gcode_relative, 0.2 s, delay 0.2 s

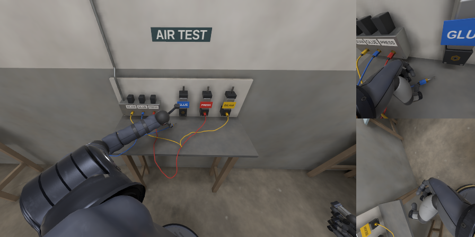R 497 -257 148, 63 74 -25, 27 -51 -82, 13, tips 18 27 107, 18 67 107, 6 43 75, -10 40 66, -21 39 59. L 518 465 40, 37 -13 -92, -26 -96 3, 13, tips 17 -28 106, 18 -67 108, 7 -44 74, -10 -40 66, -21 -39 59. Base. Head 39 42. Camera 114 53 606, 57 47 -67, 63 -77 0

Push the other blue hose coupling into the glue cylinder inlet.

T1 G91 G1 X0.0 Y0.0 Z0.0 A0.0 B0.0 C0.0 S13.6
T2 G91 G1 X0.8 Y0.4 Z-1.9 A0.0 B0.0 C0.0 S12.5
